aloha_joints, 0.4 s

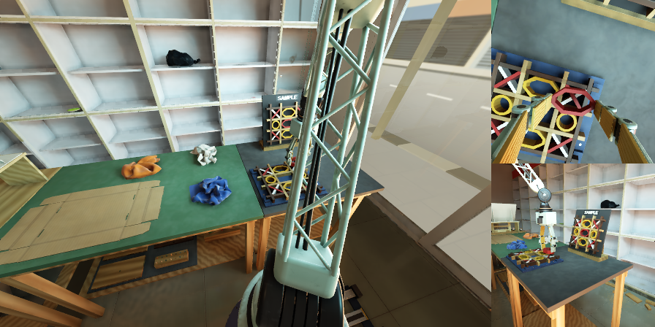R joints 65 29 113 -1 36 -38, 321 -626 97, 0 -3 -100, -45 -89 2, 98. Torso joints 28. Base. Camera 37 145 651, 52 -60 -61, -75 -66 0
[1.132, 0.514, 1.969, -0.012, 0.634, -0.657, 0.56, 0.028, 0.000, 0.000, 0.000]

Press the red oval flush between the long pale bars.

[1.079, 0.437, 2.150, -0.003, 0.553, -0.507, 0.51, 0.028, 0.000, 0.000, 0.000]
